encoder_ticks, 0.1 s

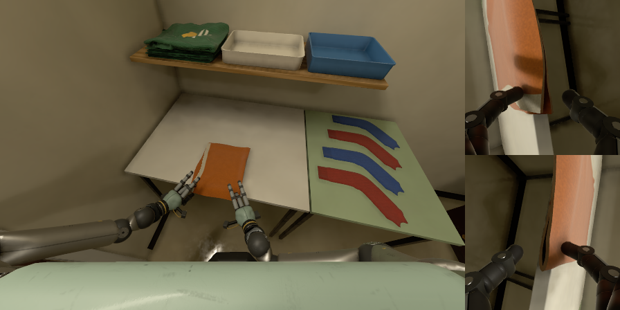R joints 17 31 -98 104 64 -33 25, 413 -20 743, 84 29 -45, 43 15 89, 43, tips 0 -31 145, 23 101 131, 0 29 147, -23 103 129. L joints 29 63 -94 104 25 -1 50, 460 194 744, 67 -59 -46, -34 30 -89, 43, tips 0 32 145, 23 -102 129, 0 -29 147, -23 -102 129. Torso joints 748. Base. Head 0 53. Camera 127 1 1467, 61 0 -80, 0 -100 0
2238,2399,930,3232,2774,1678,2328,43,0,-31,145,23,101,131,0,29,147,-23,103,129,2374,2770,979,3226,2338,2040,2618,43,0,32,145,23,-102,129,0,-29,147,-23,-102,129,748,0,0,2048,2048,2647

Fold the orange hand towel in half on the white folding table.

2243,2400,935,3238,2769,1670,2326,40,0,-31,145,23,103,128,0,27,146,-23,102,130,2381,2771,983,3233,2328,2032,2621,42,0,31,145,23,-103,130,0,-28,147,-23,-103,130,748,0,0,2048,2046,2647
